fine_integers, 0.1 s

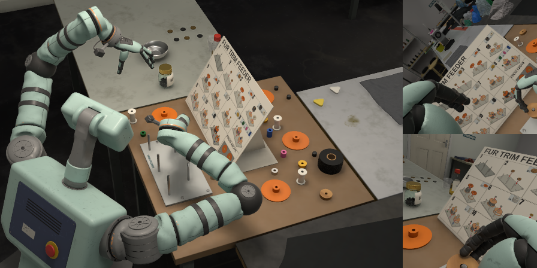R 580 25 116, 13 54 -83, 99 -4 13, 29, tips 13 18 104, 18 56 105, 3 61 106. L 539 135 327, 5 -4 -100, -80 59 -6, 81, tips 13 10 103, 18 -89 104, 3 -89 105. Base. Camera -470 -957 1428, 56 47 -68, 64 -77 0
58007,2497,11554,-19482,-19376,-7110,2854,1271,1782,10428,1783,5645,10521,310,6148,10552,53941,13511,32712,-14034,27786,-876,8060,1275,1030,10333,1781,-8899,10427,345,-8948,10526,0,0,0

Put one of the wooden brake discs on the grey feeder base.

58028,2507,9886,-19477,-19374,-7116,1399,1265,2962,10164,1758,5411,10443,338,5148,10250,53943,13515,32712,-14038,27794,-855,8060,1274,1030,10332,1782,-8899,10427,345,-8948,10526,-6,0,-5
